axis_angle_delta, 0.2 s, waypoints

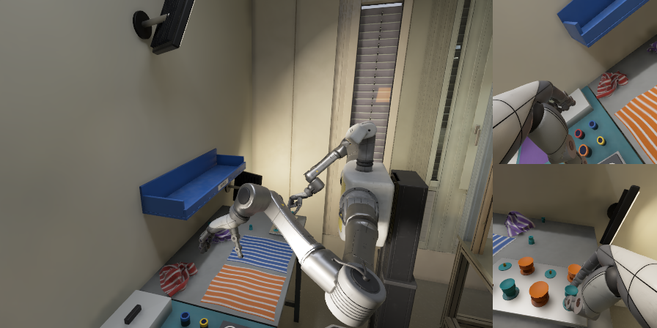R 402 -409 57, 13 45 -88, 98 -17 5, 4, tips 16 37 134, 18 65 135, 7 49 68, -11 46 60. L 488 464 316, 0 0 -100, -100 0 0, 104, tips 9 10 133, 25 -112 135, 7 -113 135, -11 -113 131. Base. Camera 159 1179 831, 31 -91 -28, -95 -32 -1

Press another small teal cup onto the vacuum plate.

right position: -0.1 0.0 -0.6; rotation: -0.21 -0.17 -0.96 0.6; gripper: 0.0; thumb: 0.1 1.5 -0.5; index: 0.2 -1.5 -0.5; middle: 0.0 0.0 0.0; ring: 0.0 0.0 0.0
left position: 0.0 0.1 -0.1
base: 0.0 0.0 0.0
